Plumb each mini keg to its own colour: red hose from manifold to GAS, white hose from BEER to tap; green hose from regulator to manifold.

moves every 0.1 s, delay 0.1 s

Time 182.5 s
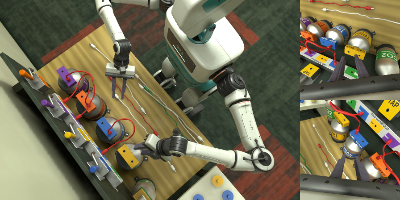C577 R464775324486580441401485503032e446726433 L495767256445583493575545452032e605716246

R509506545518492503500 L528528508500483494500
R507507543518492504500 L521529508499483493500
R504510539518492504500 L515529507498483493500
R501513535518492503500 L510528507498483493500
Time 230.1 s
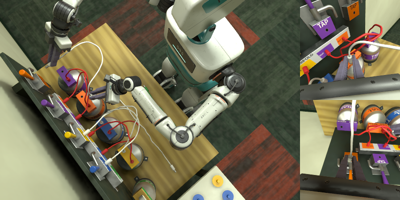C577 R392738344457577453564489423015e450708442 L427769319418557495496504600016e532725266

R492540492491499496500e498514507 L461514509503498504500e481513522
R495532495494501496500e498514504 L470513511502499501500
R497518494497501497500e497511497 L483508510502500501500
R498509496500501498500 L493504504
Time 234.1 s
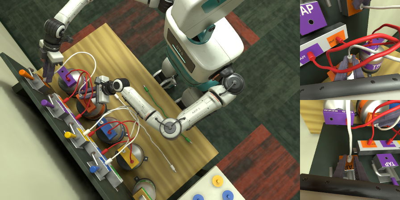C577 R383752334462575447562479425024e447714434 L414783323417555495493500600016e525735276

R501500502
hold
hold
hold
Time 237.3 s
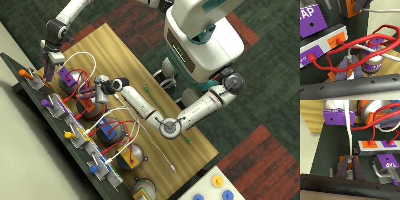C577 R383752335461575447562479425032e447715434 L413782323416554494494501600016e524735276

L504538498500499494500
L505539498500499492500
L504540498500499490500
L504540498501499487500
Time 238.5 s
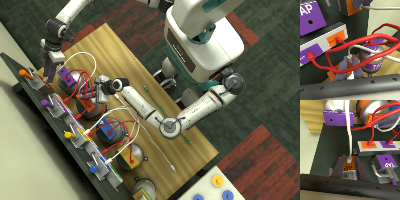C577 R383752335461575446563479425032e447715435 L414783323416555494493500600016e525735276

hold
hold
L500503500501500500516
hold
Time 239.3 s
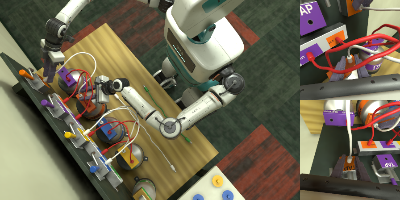C577 R383752335461575446563479425032e447715435 L413783323416554495493499600032e525735276

R501498502 L504501499
R502494505 L510498500501499500500
R506485510501500500500 L520492503501499499500e506493491
R510475515502501500500 L531486506499500498500e507485489
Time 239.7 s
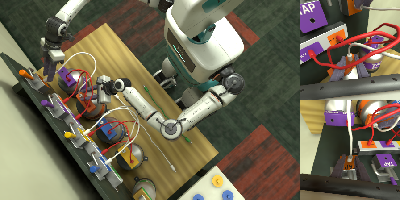C577 R384751336461575447563479425032e447715436 L417782323416555495493498600032e526735275

R513466518503502500500 L539480509497501496500
R515460520503504500500 L544479511495501494500
R517459520504506500500 L547480510493503491500
R519460520504507500500e509476506 L550486504492505488500e510470492
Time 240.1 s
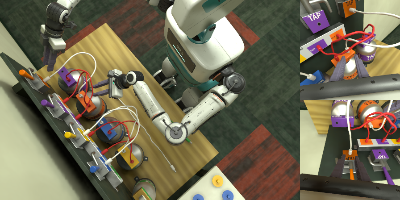C577 R391733346458577453558483420032e450706441 L437772328421561493495506600032e530725269

R525466522504509500500 L550492498491507486500
R531477526504512499500 L548496494492508485500
R536490527503515498500 L546499492492509484500
R538503527503517498500 L544502489492509484500
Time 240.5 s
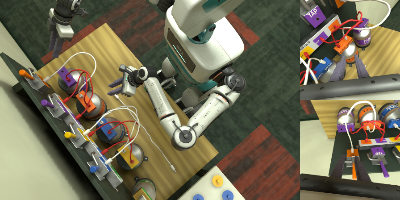C577 R402722355452579463546487412032e454699445 L455770326432573493507516598032e534716265

R538513526502517497500 L542503488493509484500
R538519526501517497500 L542503488493509484500
R539523525501517497500e506498511 L542503488493509484500
R539525524502517497500 L542502488493509485500
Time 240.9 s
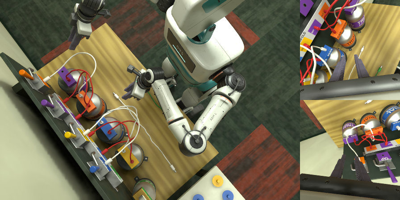C577 R421729368446582480518488402032e458698453 L476771321452587492528524593032e543710259

R538526523502517496500 L541503486493509485500e514489494
R537528521501517496500 L540505484493509484500
R535530518501517497500 L538508481492509484500
R532532515501517497500 L536510478492509484500
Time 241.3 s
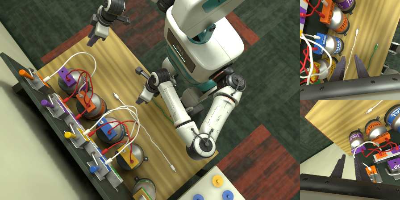C577 R435739377445584493495488401032e458697454 L492772315468594488544525586032e548707257

R530535511501517497500e496494484 L534513475492508485500
R527537507502517497500e497486478 L531516472492508485500
R524538503502518498500e494488471 L529519468492508485500
R521541499501518498500e491497465 L527522465492508485500
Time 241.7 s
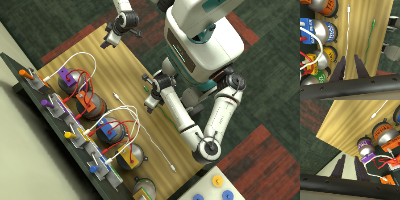C577 R449756381448585511466491407032e456693443 L508780301491597478562523575032e555708253

R518544495501517498500e488505460 L524525463491508485500
R514546492501517498500e488510456 L522526461491508486500
R512547489501517499500 L521528459491508486500
R512546487500516499500 L521528458491508486500
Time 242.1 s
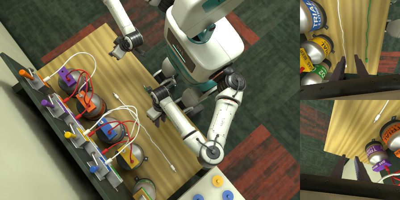C577 R455774379454585524445494417032e452695429 L517790287506594468574518565032e558712250

R511546487500515499500 L520528458491508486500
R510547487501515499500 L519528458491508486500
R509546486501515499500 L518529457491509487500e503511498
R508546486501514499500 L516529457491508487500e501509498
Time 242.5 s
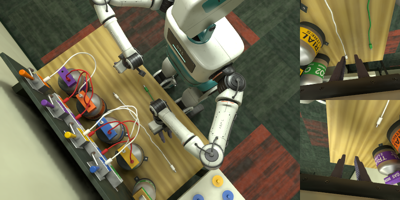C577 R460797372463585538424496435032e449710406 L527804265523585452585507552032e561720248

R506544486501511499500 L510529460492507489500
R503540486502508499500 L502529464494506491500
R501532488502505499500 L495524473497504494500
R499521491 L490515485499502499500
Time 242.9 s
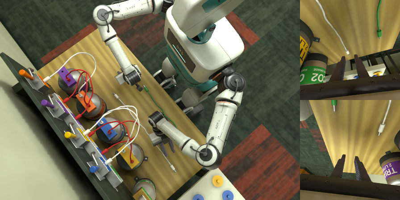C577 R462815366470584546416500446032e451723394 L529816249530576443590498544032e559725249

R498511495500500500500 L490507495
L495502499
L498501500
hold
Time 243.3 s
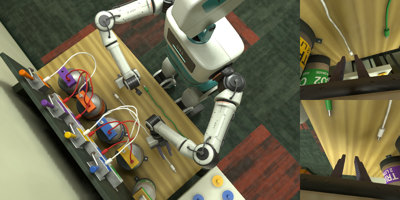C577 R461817365470584546416500446032e451725393 L527818248529576442590499544032e558726249

hold
B501500505
B506500519
B511500537
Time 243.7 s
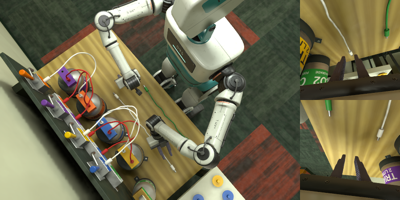C577 R461817362469584545417499444032e450725390 L529818247530576443589499546032e560726248

L501501499 B515501549
R500500499 B515501549
R500500499 B512500539
B507500522
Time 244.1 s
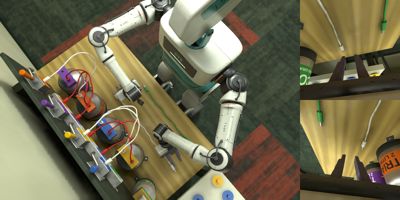C577 R459817344463584540426500433032e445725370 L543819239538577448582499558032e574726245

L499499501
R500500502
hold
hold
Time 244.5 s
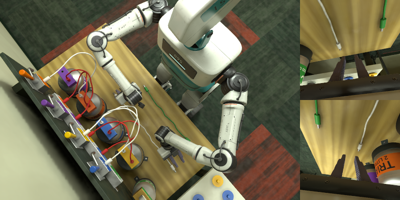C577 R459817343463584540427500432032e444725368 L544818239538576448581499559032e575726245

hold
R497505497 L497505497
R493511493 L492510493
R487520488 L487517488
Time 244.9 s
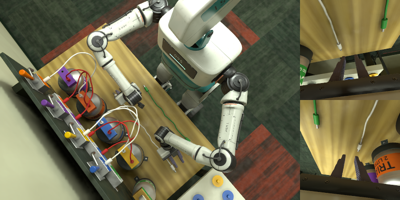C577 R458820341463584540427500432032e445726368 L542821237538576448581499559032e573728245

R484525485 L483522485500500501500
R486521487 L485519487
R491514491 L490512492
R496507496 L495506496
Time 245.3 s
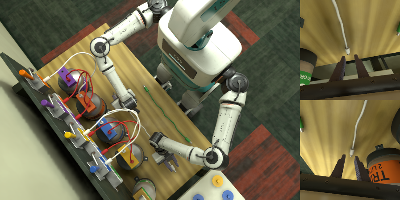C577 R452828336463584540427500432032e447732365 L536828232538577448581499559032e568732247

R499502499
hold
hold
hold
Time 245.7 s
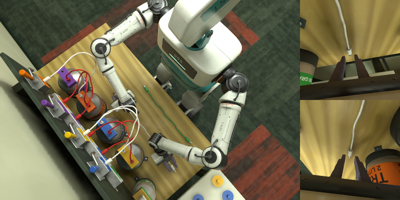C577 R452829336463584540427500432032e447732365 L536829231538577448581500559032e568733247

hold
hold
R500507500 L500507501
R500514500 L500514501
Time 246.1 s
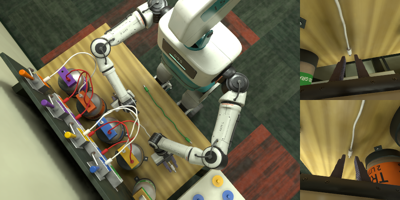C577 R451830335463584540427500432032e447733365 L536830232538577448581500559032e568733247

R500517500 L500517501
R500516500 L499515500
R500510500 L500510500
hold
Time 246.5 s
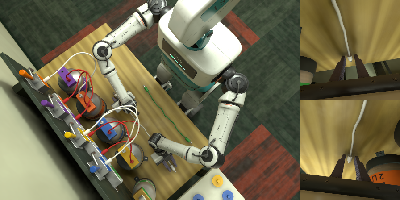C577 R451836336463584540427500432032e448737364 L536836232538577448581500559032e566737248

hold
R500500500500500500468 L500500500500501500468
L500500500
hold
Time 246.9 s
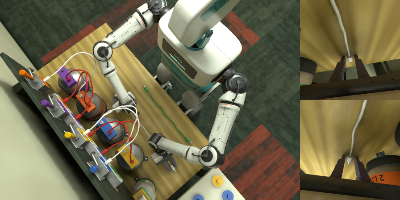C577 R451836335463584540427500432032e448737364 L536836232537577448581500558032e566737248

hold
hold
hold
hold
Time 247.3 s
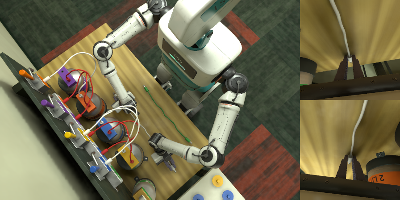C577 R451836336463584540427500432015e448737364 L536836232537577448581500558016e566737248

hold
R505495502500499500500 L503494503
R510488505501498500500 L507486507
R516479511500497499500 L510474513
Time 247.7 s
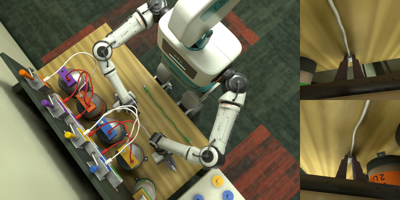C577 R453835336462584540427500431015e448737364 L537834233537577448582500558016e566736248

R520471517498498499500 L509464519501501500500
R514464525495502498500 L503457525501504501500
R506462531491506497500 L497456529501506503500
R498464534488508496500 L490457530501508505500
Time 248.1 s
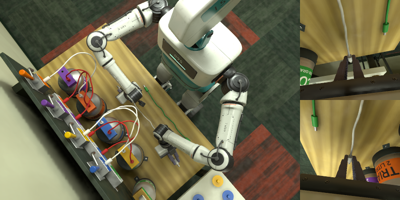C577 R459819347465588532427496432015e440724376 L539816244531579447585502553016e573725245

R493466533487510495500 L486458531502509506500e500476502
R490468533486511495500 L483458532502509506500e498475502
R488469532486511496500 L482459532502509506500e496477503
R487470531486511496500 L481459532502509507500e493475506
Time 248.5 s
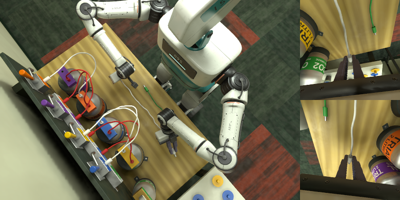C577 R455805361475595516417487446015e433715409 L531797258515582445591510540016e573715246

R487470531486511496500 L480459532502510507500e491465510
R487470531486511496500 L480459532502510507500e491464512
R487470530486511496500 L481459533502510508500e493472512
R486471528486511496500 L481460532502510508500e495476511
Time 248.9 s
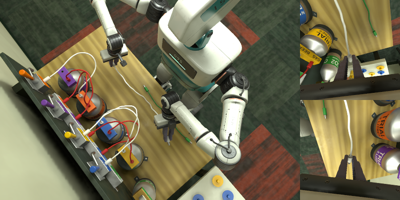C577 R450793373482598500409483461015e439715440 L524781270499584446594518528016e570704250

R484471526486510496500 L481460532502510507500e494476512
R481472523486510497500 L479459532502510507500e494476513
R478473520486511497500 L477459531501511508500
R476474516486511497500 L472461530501512509500
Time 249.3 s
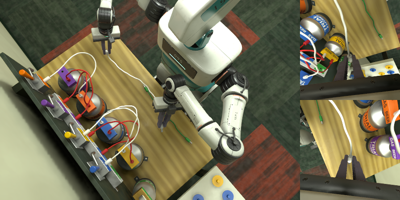C577 R441778385486596477403482482015e463733472 L514760286479584451595530511016e567690257

R475475512486511498500 L467463528502513510500
R472476508485510498500e518519508 L461465524502514510500
R469477505485510498500e512516505 L455469521501515511500
R467478502485510498500e507510502 L451474517501515512500
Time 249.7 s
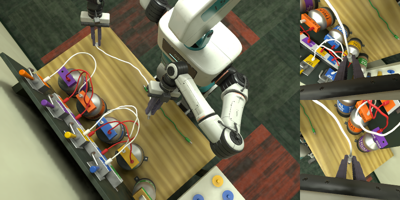C577 R431769389485591460401484499015e470740476 L500746296460581458590542495016e565686260

R465479499485511499500e503506500 L448477513501515512500
R465479497485511499500 L446481509501516512500e492515495
R464479498485511499500 L445484507501516512500
R464480497484510499500 L444486505501515512500
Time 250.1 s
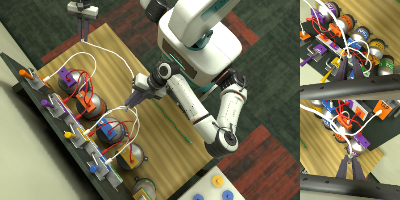C577 R416759388480580443402489518015e472743476 L476737302438573471578557476016e561689260

R463482495484510500500 L443487506500515512500
R462487490485511500500 L443491506500516512500
R462495484486511499500e494499497 L443496506500515512500
R467509475488510499500e493499496 L444505506500514511500
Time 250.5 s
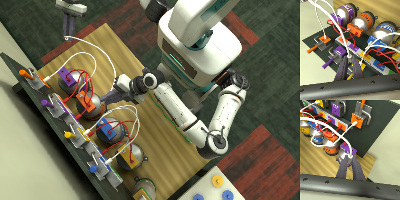C577 R397753384470564429407498537015e470742475 L448731305420559489558570458016e554699258

R472522468490508500500 L447514507500512509500
R479531464493506500500 L454526507500509507500
R486536463 L460536506499506504500
R490534464499502501500e480476489 L462537505499504502500
